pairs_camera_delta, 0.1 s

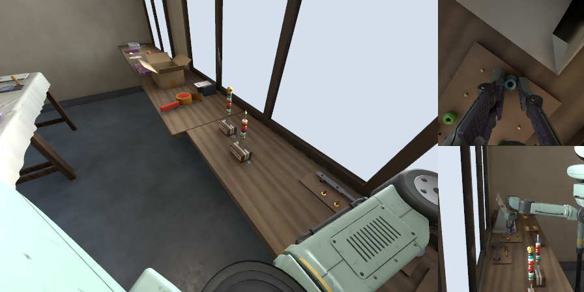R 631 473 261, 11 76 64, -41 62 -67, 19. Base. Camera 1336, 0 -73 -68

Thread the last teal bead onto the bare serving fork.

position x=+0 y=-13 z=-11 rotation rx=+0.0 ry=+0.1 rz=-0.1 grip=-8
